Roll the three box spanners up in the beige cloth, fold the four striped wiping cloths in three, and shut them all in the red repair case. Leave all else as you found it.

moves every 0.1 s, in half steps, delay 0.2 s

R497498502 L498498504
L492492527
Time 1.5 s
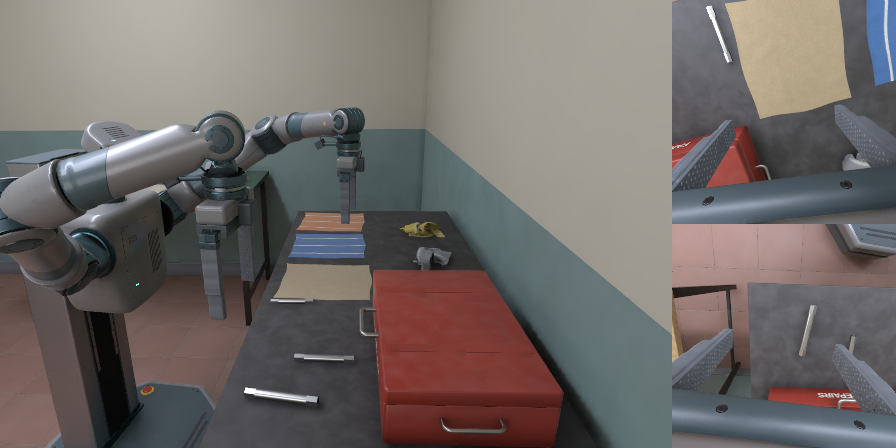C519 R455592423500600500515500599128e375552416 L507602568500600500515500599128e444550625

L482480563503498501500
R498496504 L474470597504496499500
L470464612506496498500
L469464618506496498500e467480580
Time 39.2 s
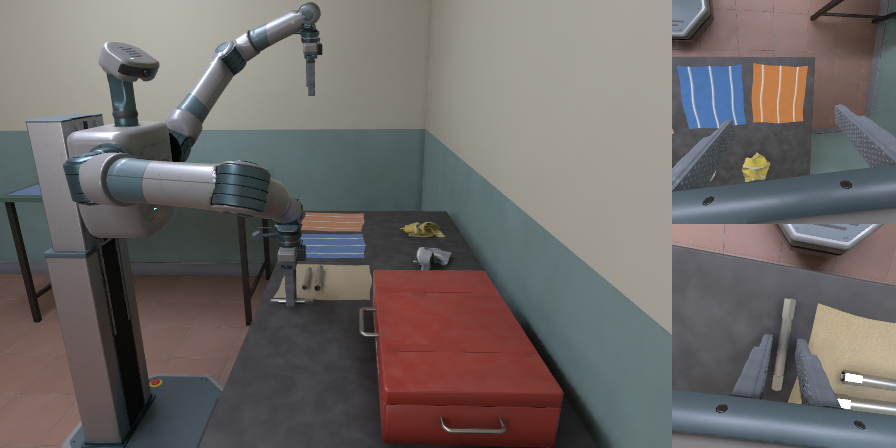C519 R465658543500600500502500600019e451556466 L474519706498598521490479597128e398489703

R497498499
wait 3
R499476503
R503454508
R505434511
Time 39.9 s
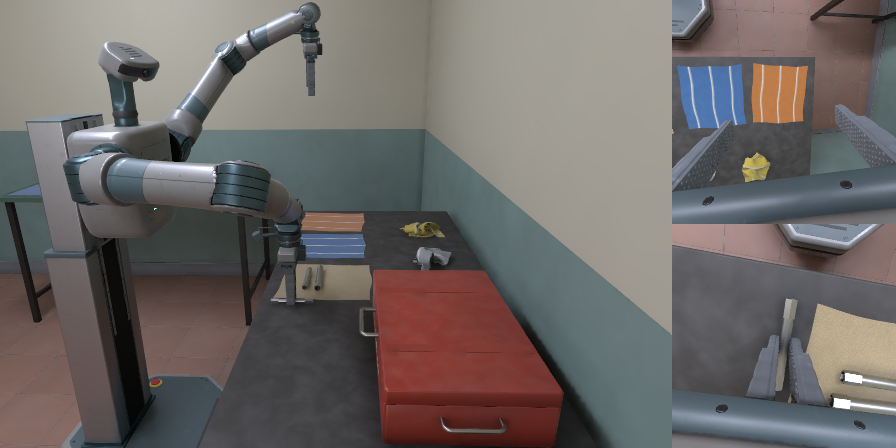C519 R465657543500600500502500600014e451555467 L474519706498598521490479597128e398489703

R505436514500502500500e501460509
R506452520500514500500e506470520
R508476526500528500500e511484527
R510492529500540500500
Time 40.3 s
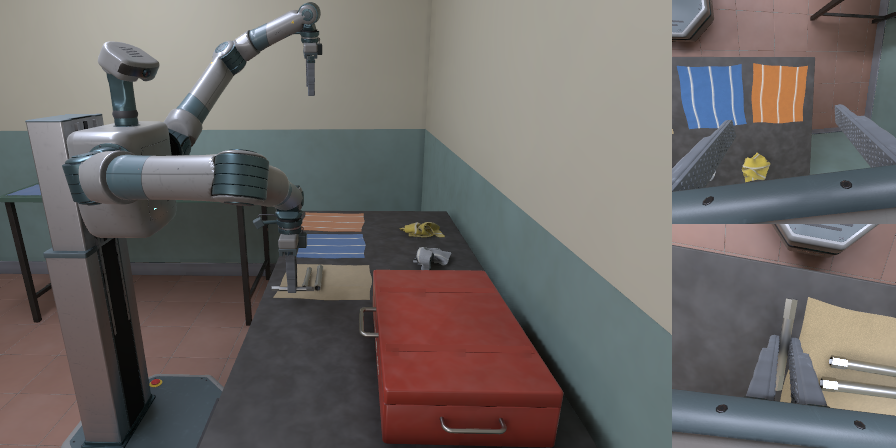C519 R466647545500600500504500600014e451549468 L473519706498598521490479597128e398489703

R511498531500544500500
R511498534500544500500
R509500535502544499500
R511500534502544499500
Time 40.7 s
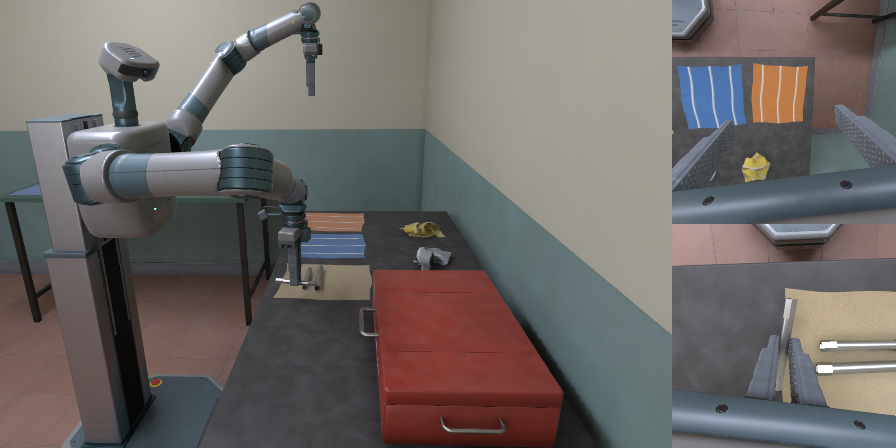C519 R469647551499600499528501596014e454548473 L474519706498598521490479597128e398489703

R510500532502544499500
R510498532500544500500
R510498532500544500500
R510498532500544500500e512500535
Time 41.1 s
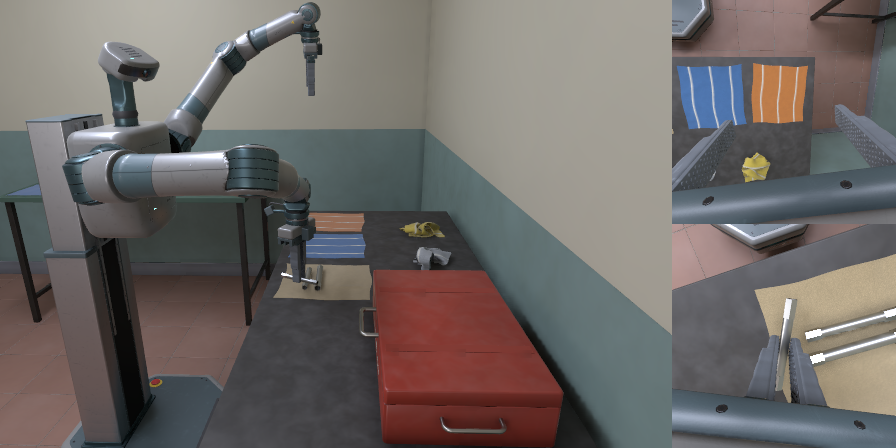C519 R471647557500600500552500585014e456550479 L473519706498598521490479597128e398489703

R511500534501544497500
R511500534501544497500
R510500532502544499500
R510498532502546499500
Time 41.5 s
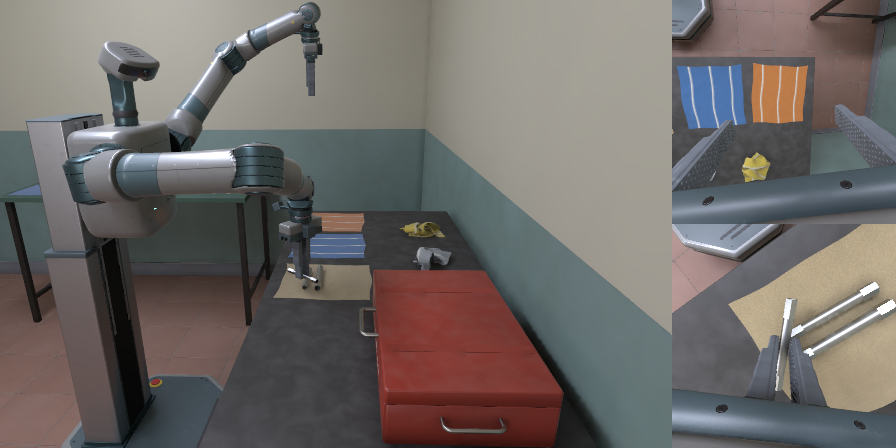C519 R473647563500600500573500569014e458550485 L473519706498598521490479597128e398489703

R510498532500546500500
R511498534500544500500
R511498534500544500500
R511498534502544499500
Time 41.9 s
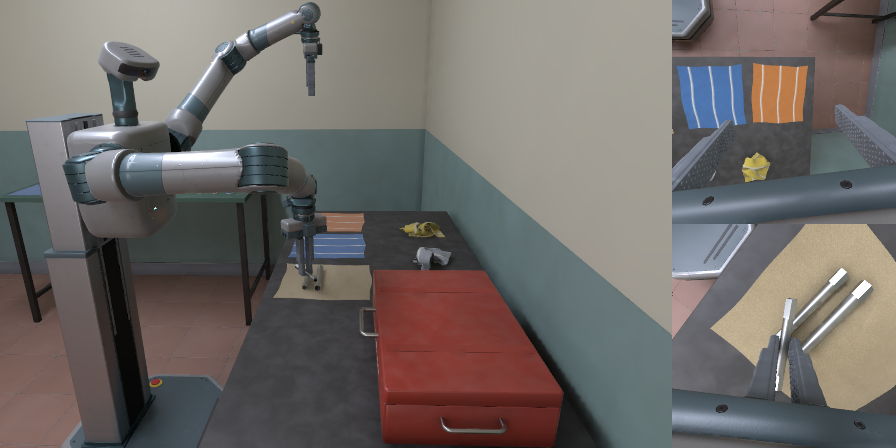C519 R475647570500600500590500544014e459551490 L473519706498598521490479597128e398489703

R510498532502544499500
R510500532502544499500e507500539
R510500532500544500500
R511498531499544498500
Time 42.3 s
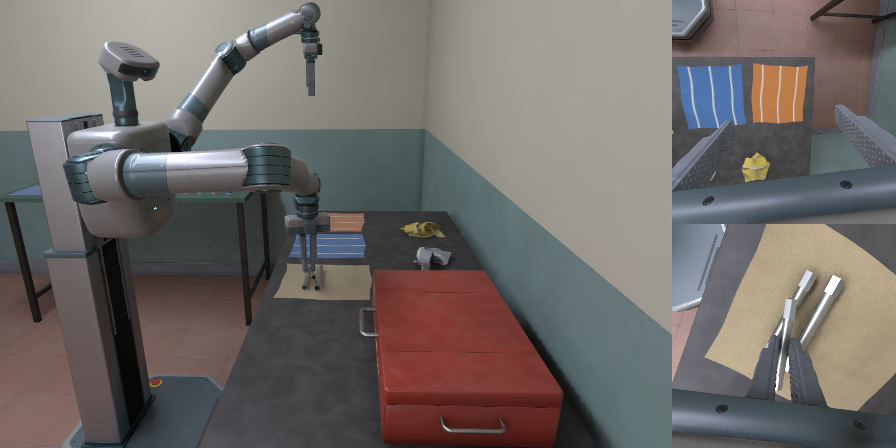C519 R476647575500600500597500522014e460551496 L473519706498598521490479597128e398489703

R510500532499542498500
R507516522502530499500
R502532511502516499500
R500530500
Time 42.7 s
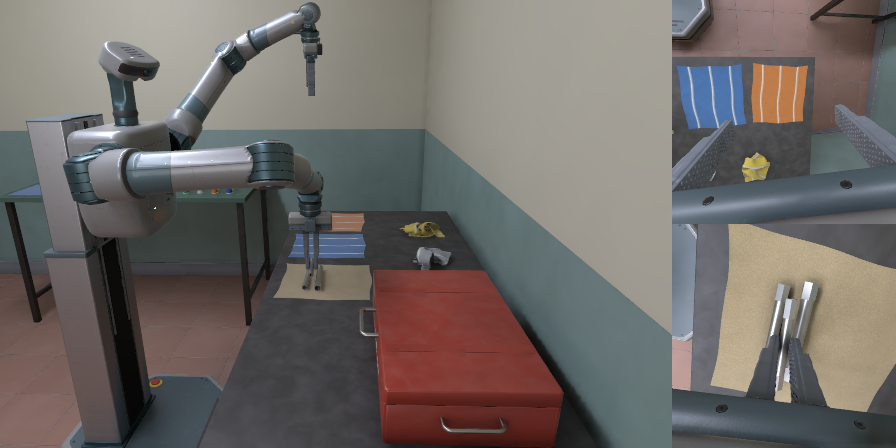C519 R478648580500600500600500498014e461551502 L473519706498598521490479597128e398489703

hold
hold
hold
hold
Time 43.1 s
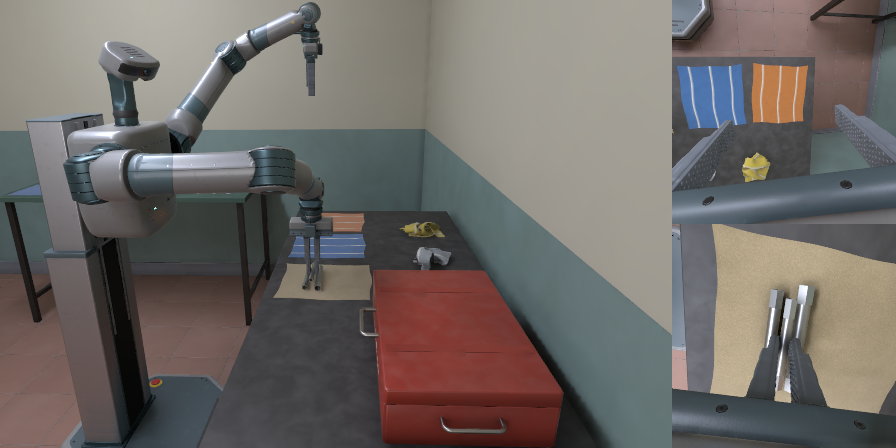C519 R479652580500600500600500496014e461554503 L474519706498598521490479597128e398489703

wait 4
R497498499
R497500499500500500510
R499500498500500500508
R499500498
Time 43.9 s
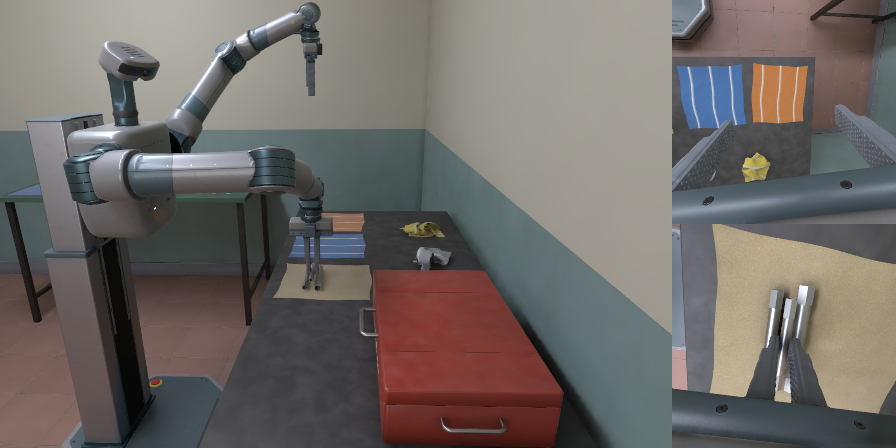C519 R479652581500600500600500496014e461554503 L473519706498598521490479597128e398489703

hold
hold
hold
hold
hold
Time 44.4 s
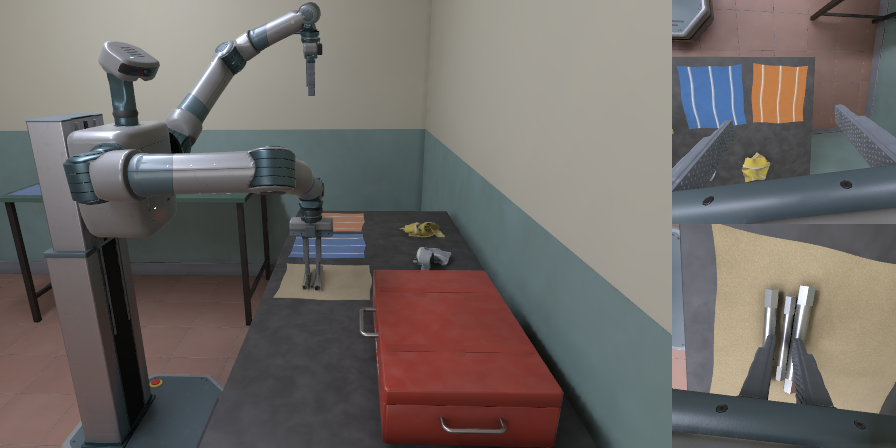C519 R479652581500600500600500496022e462554503 L473519706498598521490479597128e398489703

R499472498 L493530471499490498493e507520514
R494450495500500500503 L488562447496480498487e507536529
R470450467503500501500 L485590428496472498500e513552540
R440472437504500499500 L484596424494468499493e517554539
R419490412507502500503 L484596419493468497500
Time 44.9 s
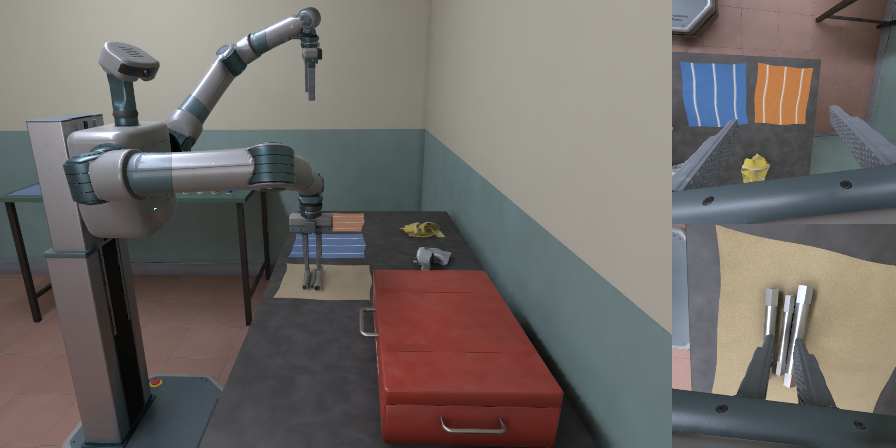C519 R476646578500600501600500496025e461550501 L472530698497598519479481596108e398493707

R412498405507502500505 L484596416493468497494
R409500405508502502500 L484596419493468497500
R415500410 L483598422493468497493
R438500438506500501500 L483598422493468497500e525536512
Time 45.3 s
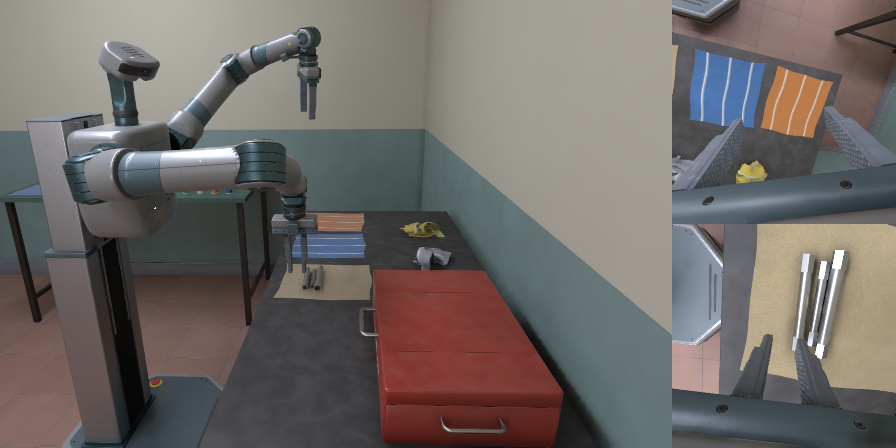C519 R464646564501600505600499495030e457548482 L471545686495599516463483591102e400500712

R468498466 L485598421493468497494
L486598422493468497500
L486598422493468497493
L486596422493468497500e539536500
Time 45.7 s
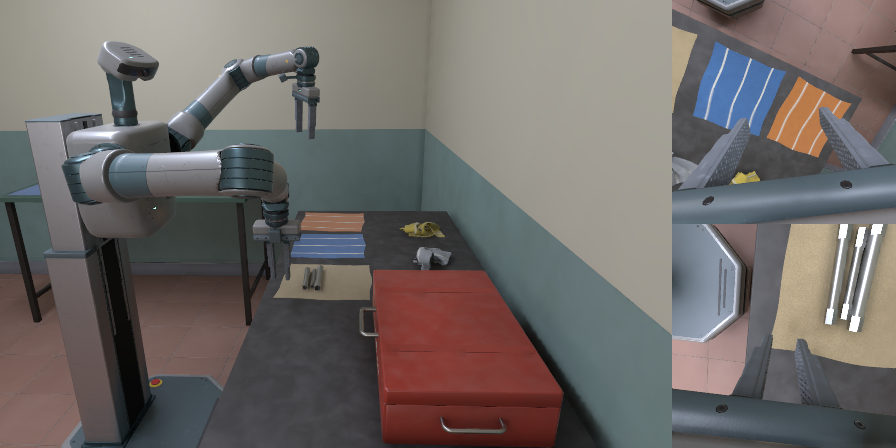C519 R457646556501600507600500495030e453548472 L469562674494599513446486583089e403505714

L487596420493468497494
L487596420493468497500e547544497
L487596420493468497493e549544494
L485596421493468497500
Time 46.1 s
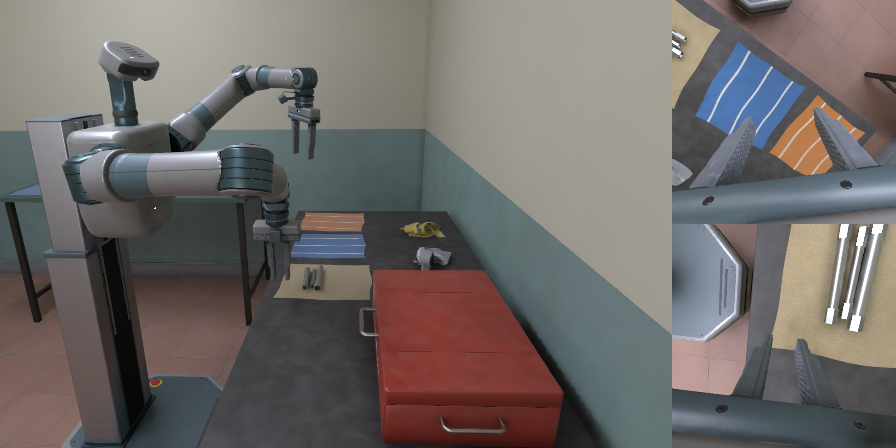C519 R457646556500600507600500495030e453548472 L467579661494599509431489572076e410511714

L488596421493468497494
L487596420493470497500
L487596420493470497493e552518470
L487596420493470497500e552518467
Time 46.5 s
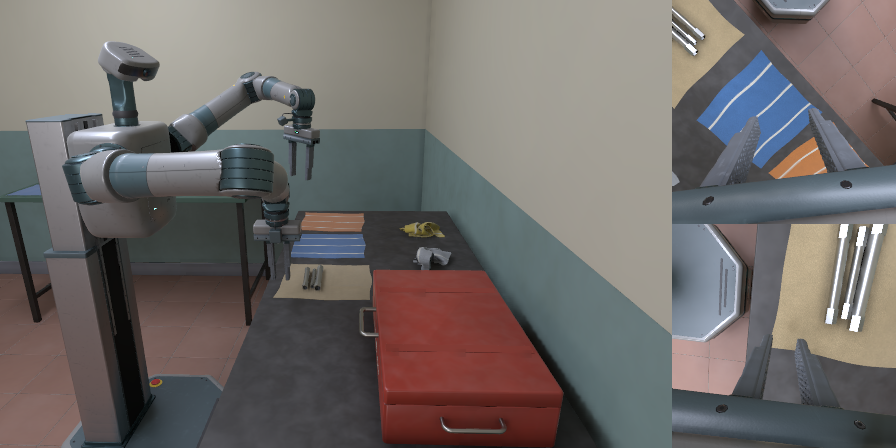C519 R457646557500600507600500495030e453548472 L465595647494600504419492557063e418516711

Re501496504 L488598421492468496494e557530466
L488598421492468496500e560538464
L486596422493468497493
R497500499 L489596423493468497500
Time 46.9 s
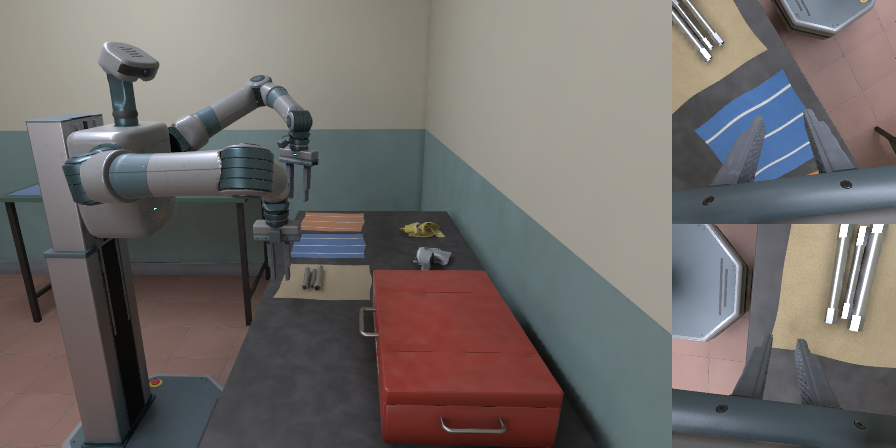C519 R457646556501600507600500495030e453548473 L463613634495600500409495542050e427520705

L488596421495468496493
L488596421495468496500e568558447
L486596422495470496494e565574453
L489598423492468496500e562578448
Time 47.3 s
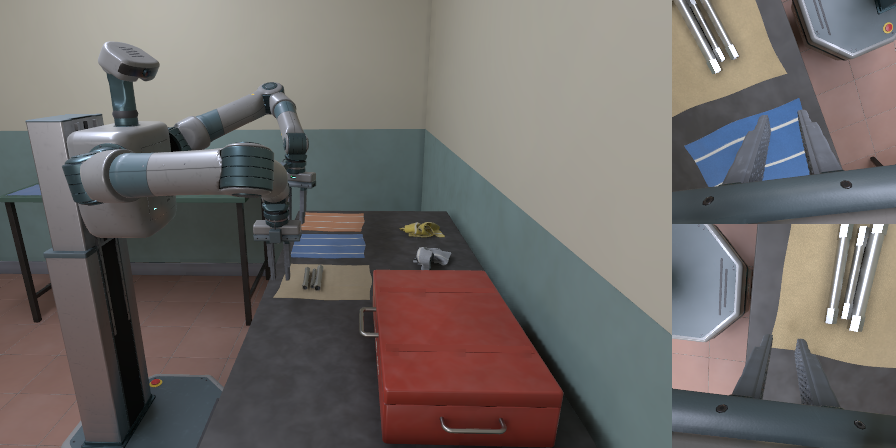C519 R457646556500600507600500495030e453548473 L462631620497600497402498521030e439527696

L489592427492470496500
L491564448495478496500
L495532472
hold
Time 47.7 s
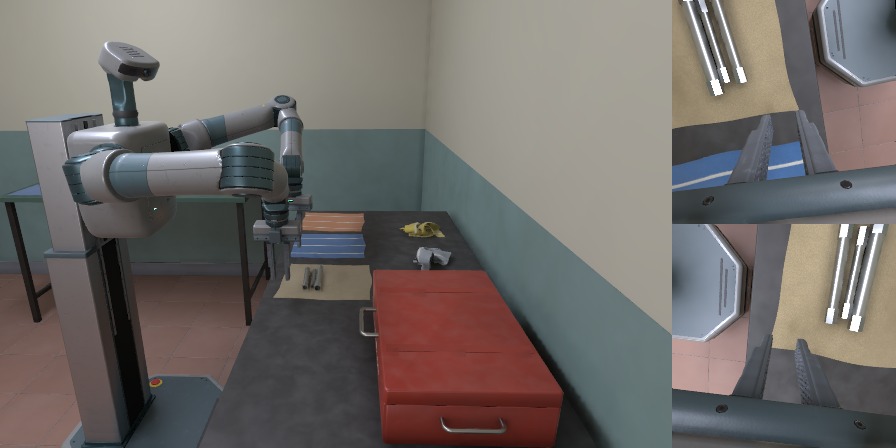C519 R457646556500600507600500495030e453548473 L460645609499600493400500507030e448538688

hold
hold
hold
R502538499 L499536498
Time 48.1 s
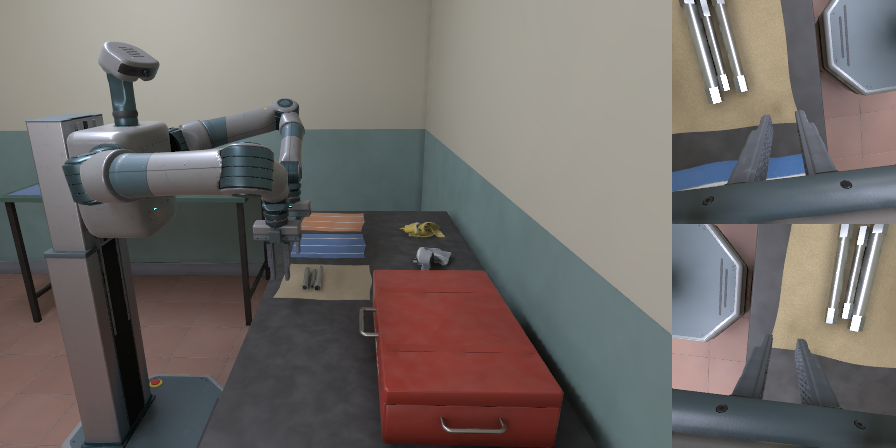C519 R457646556500600507600500495030e453548473 L460646608500600493400500505030e449539687

R502570499 L501570497
R502574499 L501574497
R502548499 L502548499
R499524498 L499522498
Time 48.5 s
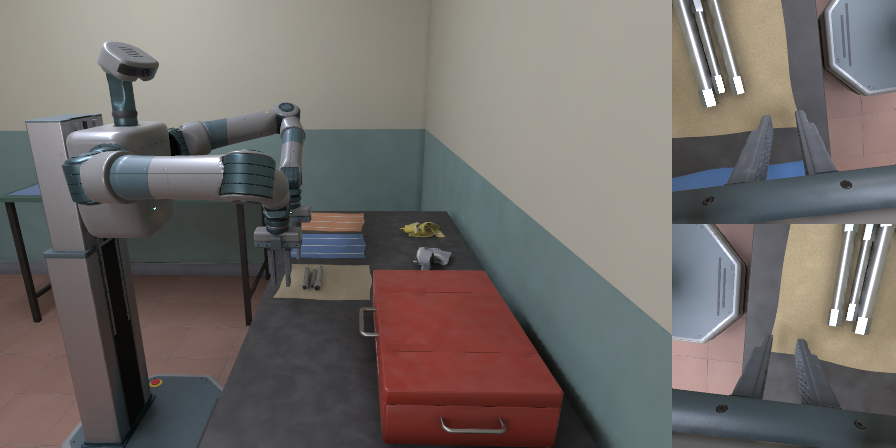C519 R457655556500600507600500495030e454554473 L460655608500600493400500505030e451546686

R494512499 L496512501
R496508501 L494508499
hold
hold
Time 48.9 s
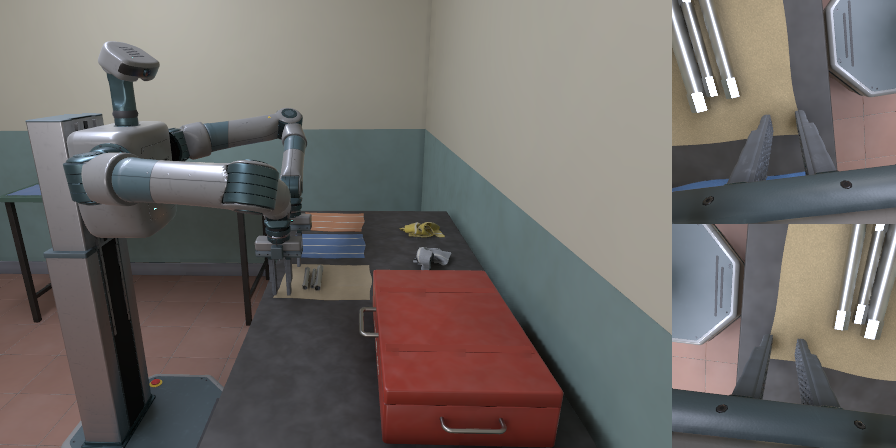C519 R457658556500600507600500495030e455557474 L461658608500600493400501505030e452548685

hold
R502500499500500500492 L500504500498500501492
R503500498500500500490 L503504501498500501490
R504500499500500500495 L504504499500500500493
R504500499500500500490 L507504500500500500490e505498489
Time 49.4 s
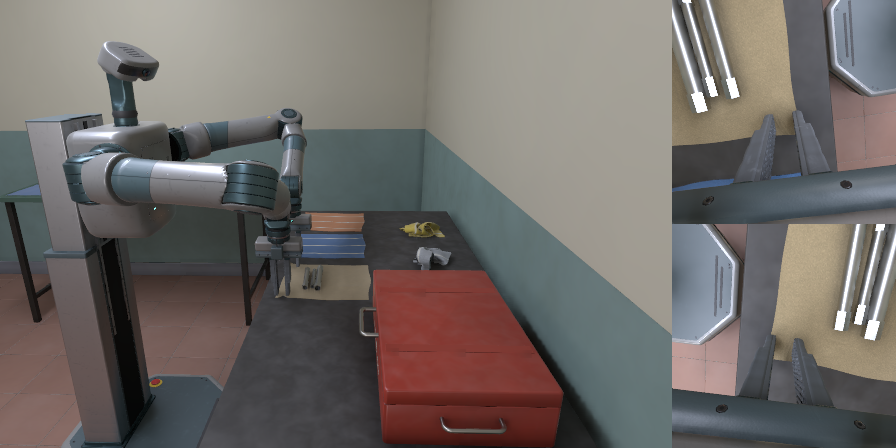C519 R457658556500600507600500495020e455557474 L461658608500600493400500505020e452548685

R504500499 Le505498489
R506500498500500500496 L507504500500500500496
R506502498 L506504501
R506502498500500500495 L506504501
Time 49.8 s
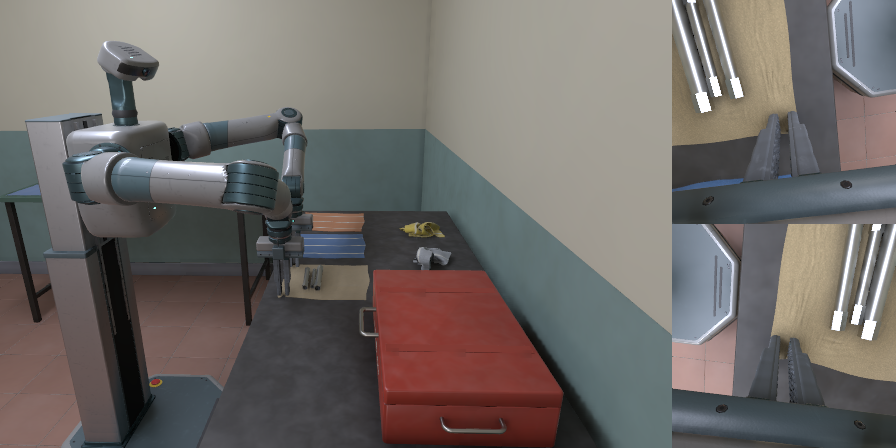C519 R458658556500600507600500495009e455557474 L462658607500600493400500505009e452547685

R506500498500500500495 L506504501
R506500498 L506504501
L506504501
hold
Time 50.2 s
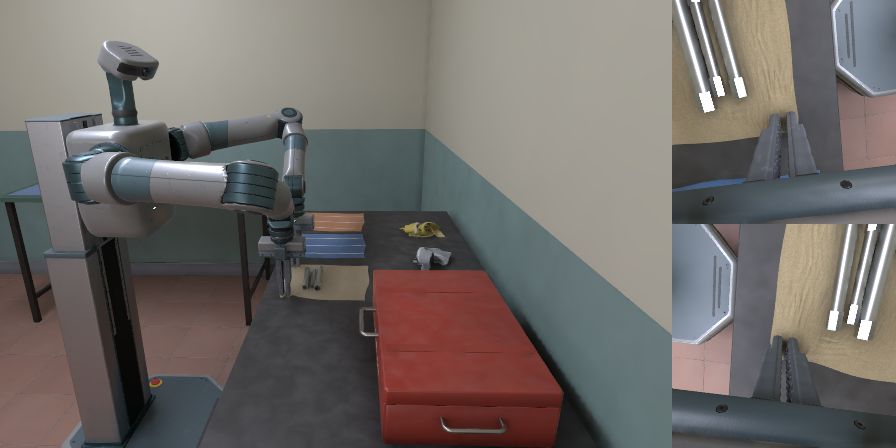C519 R460658556500600507600500495006e455557474 L463658607500600493400500505008e452547684

R501500497
hold
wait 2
R503484498 L503486501
R508468497498500501500 L508470502501500502500
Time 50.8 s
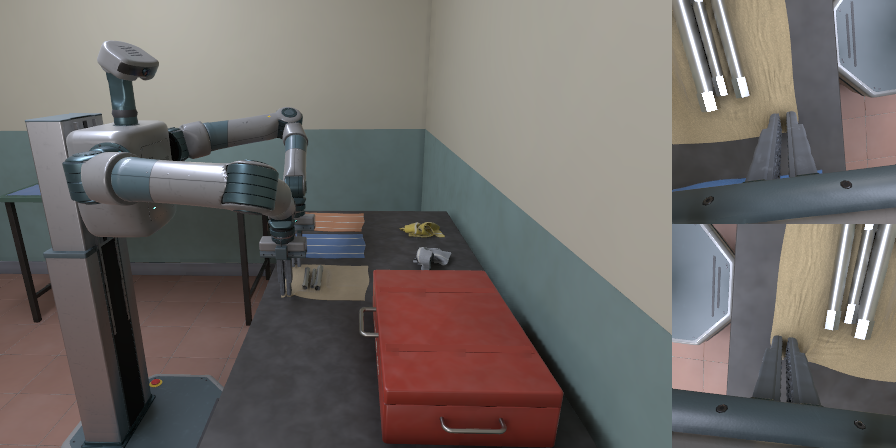C519 R460658556500600507600500495006e455557474 L463658607500600493400500505008e452547684

R519454497499502513500e498470501 L517456500502500513495
R528448498501502526500e499474503 L524448500502500525500
R540452499503500537500 L535452498502500535500
R536464500502500532500 L533464495501500530500
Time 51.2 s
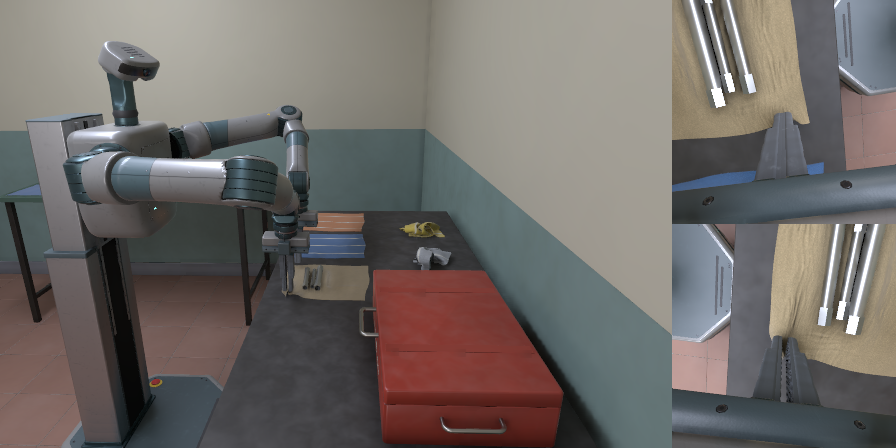C519 R463652556494600507600506494006e454553474 L466652608493600494400494505000e452544684

L519482497502500521500
hold
L497496499
hold
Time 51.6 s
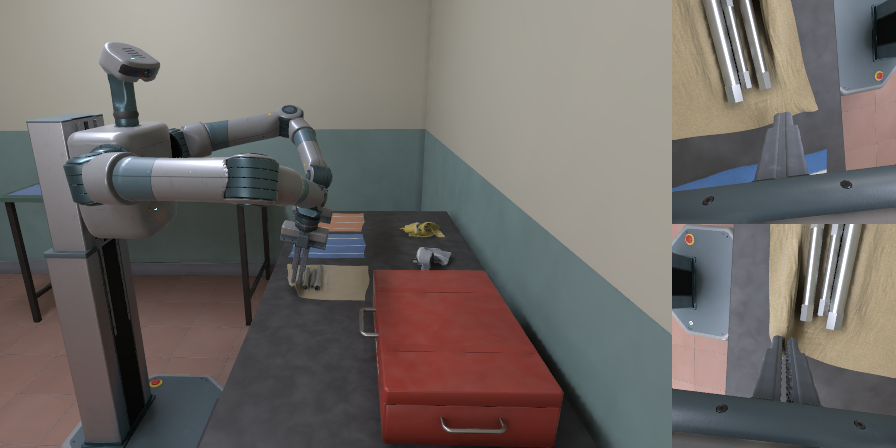C519 R468648556480598508598521495006e455553475 L471648608479598494402479505000e453545681

hold
hold
L478508496502500484519
R497498499 L456516491503498469538
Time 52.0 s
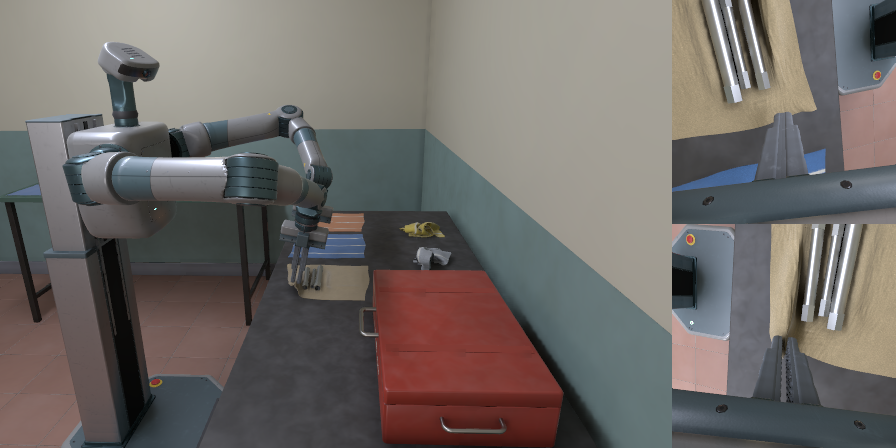C519 R468648556480598508598520495006e455553475 L470648607479598495402480505000e453545681

L436522488502498457500
L434522484502498457500
L452528487500500468500
L474536491499500484500e509536496
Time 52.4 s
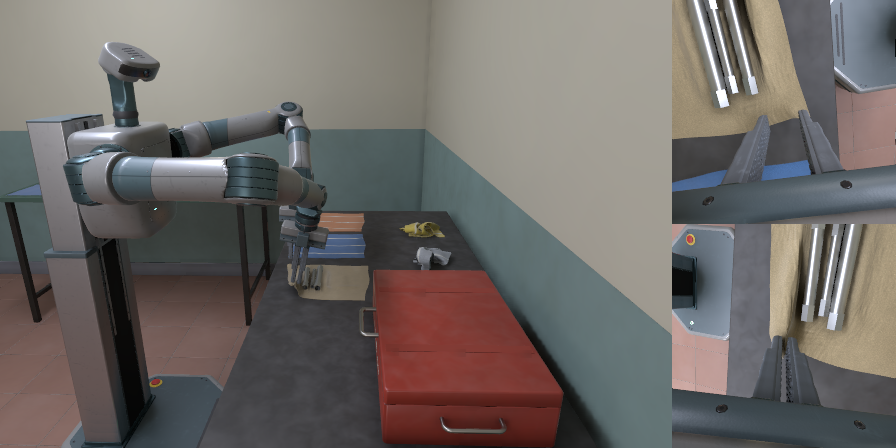C519 R467648556480598508598520495006e455553475 L462652606500600497400500504038e453541681

L493534497e504550507
L498524501e501546512
L498516501e500534507
L497510499
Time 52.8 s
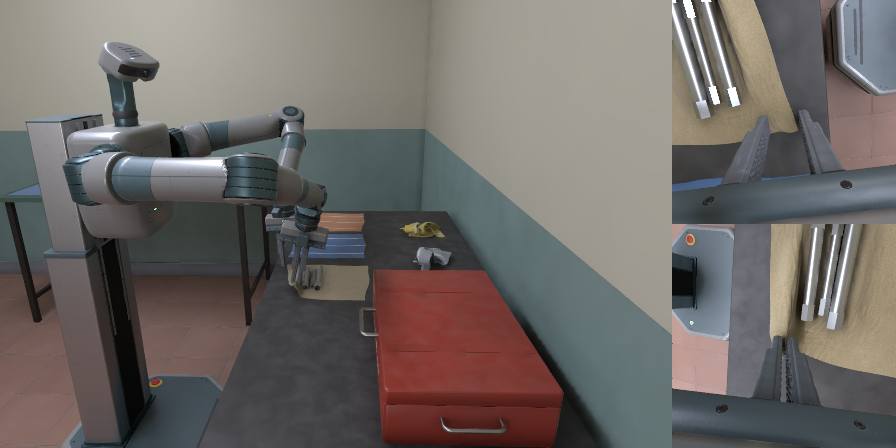C519 R468648556480598508598520495006e455553475 L459657605507600496400507504038e454547681

hold
L497506499
hold
hold
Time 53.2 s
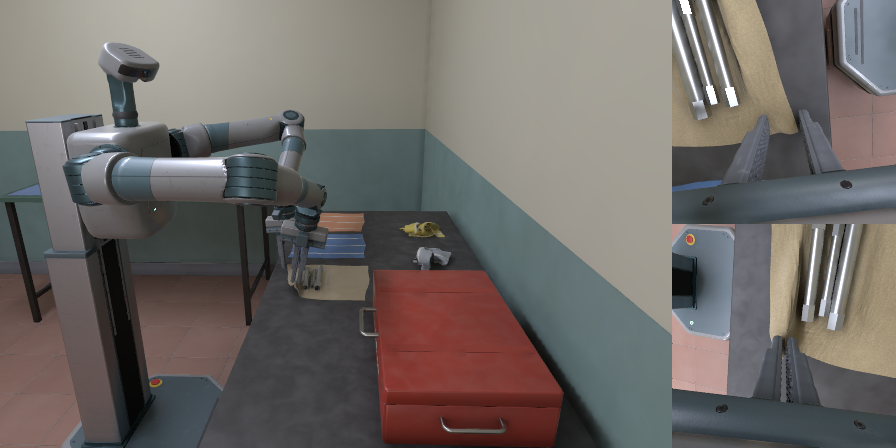C519 R468648556480598508598520495006e455553475 L459658605506600497400507504038e454549681

L499506498500500500495
L502506499500500500489
L509506499
L511504498499500498492
L511504498
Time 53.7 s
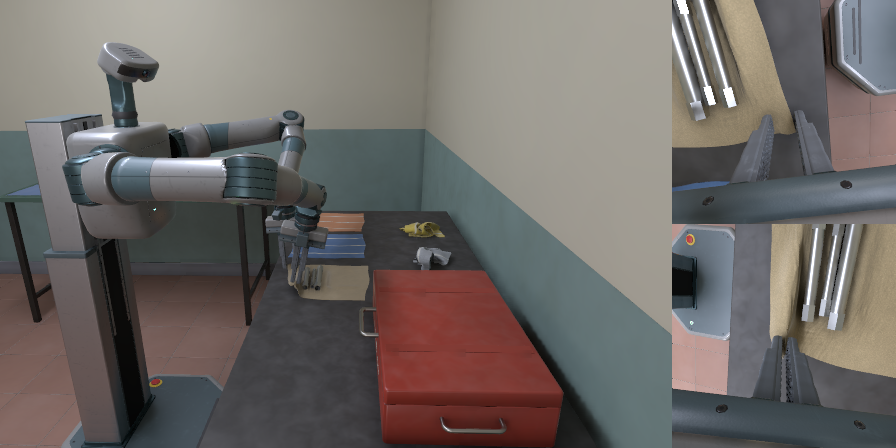C519 R467648556480598508598520495006e455553475 L459658605505600497400505504028e454549681

L511504498498500497494
L512504499
L507504500499500498494
L509506499501500497500
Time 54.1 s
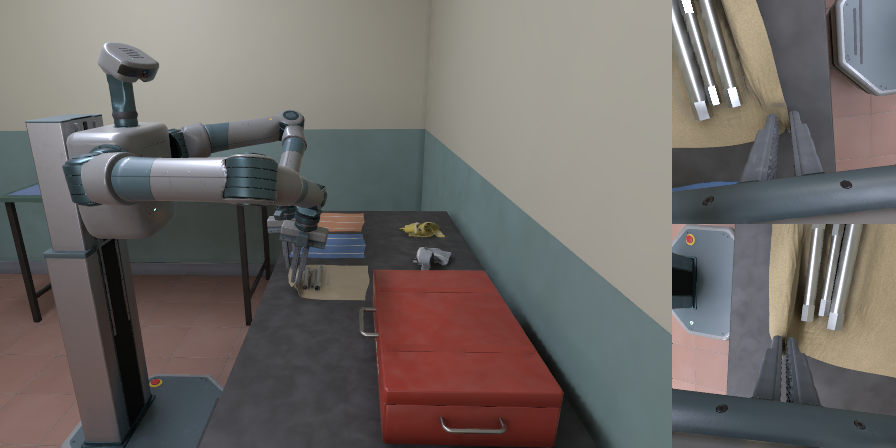C519 R468648556480598508598520495006e455553475 L460658605505600497400506504016e454549681

L507506500501500497497
L509506499
L507506500
hold
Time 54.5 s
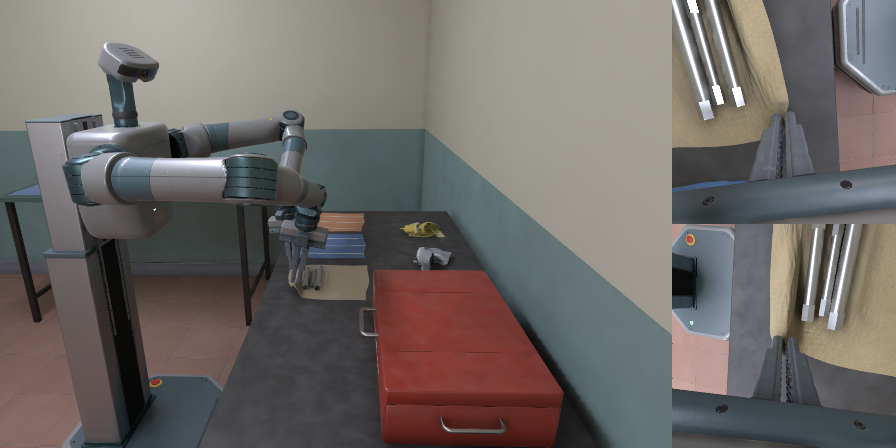C519 R468648556480598508598520495006e455553475 L462658605506600497400507504005e454549681

L506506501
L504506499
hold
hold
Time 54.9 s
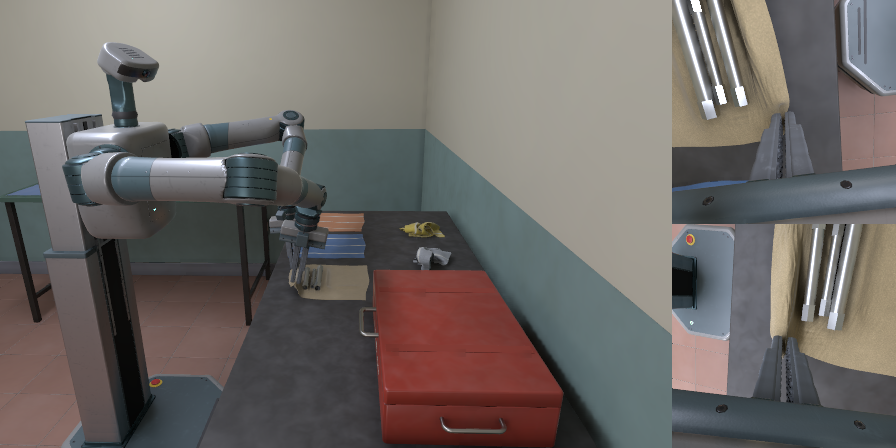C519 R468648556480598508598520495006e455553475 L463658605507600497400507504005e454550681

hold
R470514501497498485500
R443528502495496472500
R437530504495496467500
R456522503497498471500
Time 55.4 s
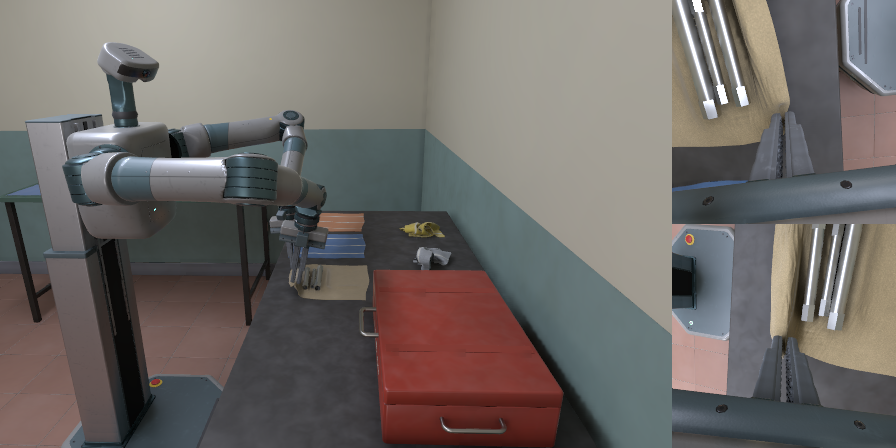C519 R466649556484599507599516495006e455552475 L463658605507600497400507504005e454549681

R475516502498498475500
R484516501497500478500
R494520499497500485500
R503524498497500492513
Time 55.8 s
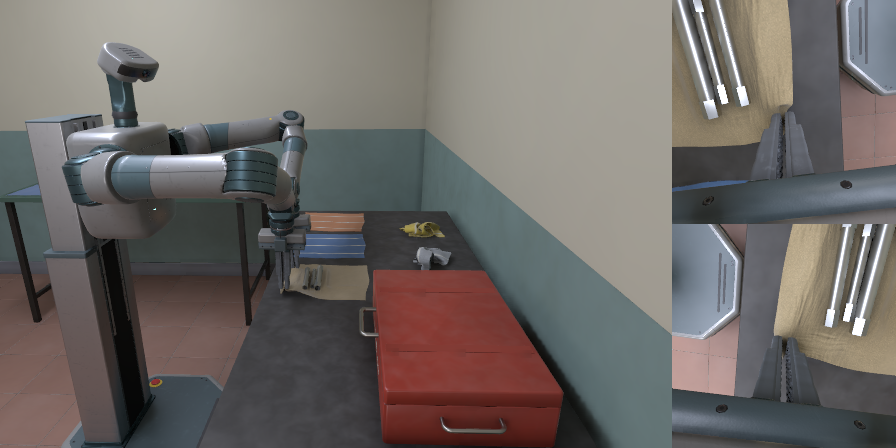C519 R458653556502600504600498496006e455551476 L463658605507600497400507504005e454550681

R506520498
hold
hold
R500498500502500499519
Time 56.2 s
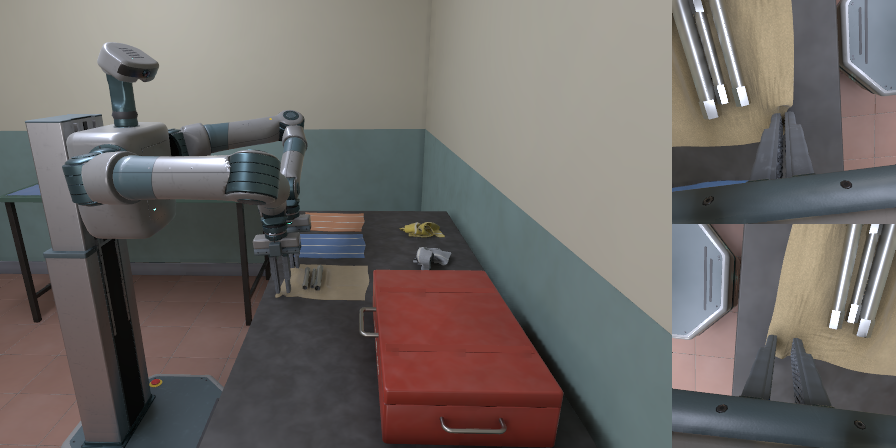C519 R459657556507600503600493496019e456553478 L463658605507600497400507504005e454550681

hold
R497494499
R489474502500500500500
R483454504e498464504
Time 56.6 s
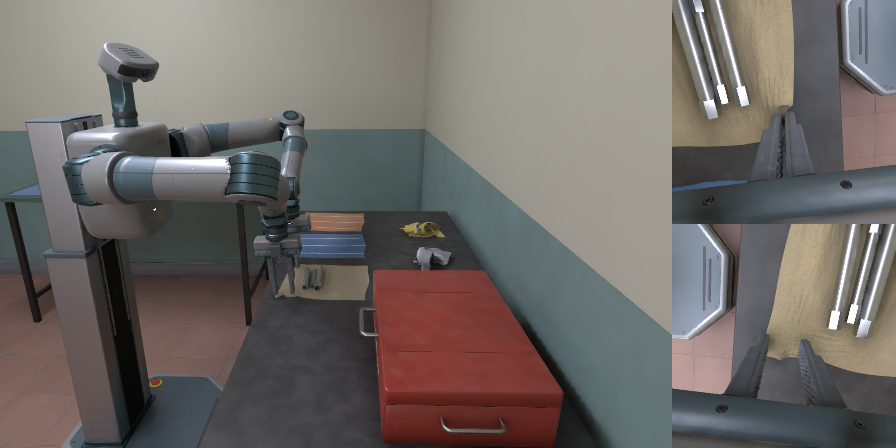C519 R459657556507600504600493496038e456553477 L463658605507600497400507504005e454550681

R485456503
R489474502
hold
L500506500500500500495
